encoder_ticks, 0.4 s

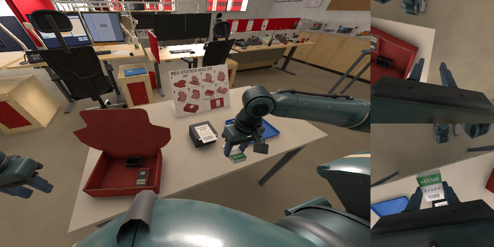R joints 78 74 -79 137 87 -92 63, 309 -263 173, 0 0 -100, 0 100 0, 50. L joints 98 83 -101 125 89 -87 42, 345 346 171, 0 -1 -100, 0 100 -1, 40. Torso joints 415. Base. Head -16 43. Camera 109 -23 549, 70 -20 -68, -27 -96 0
2938,2885,1144,3606,3040,1001,2767,50,3163,2987,901,3468,3066,1060,2526,40,415,0,0,2048,1867,2537

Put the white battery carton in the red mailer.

2938,2883,1144,3608,3040,1000,2771,48,3163,2990,901,3468,3066,1061,2524,40,416,-3,11,2042,1868,2537
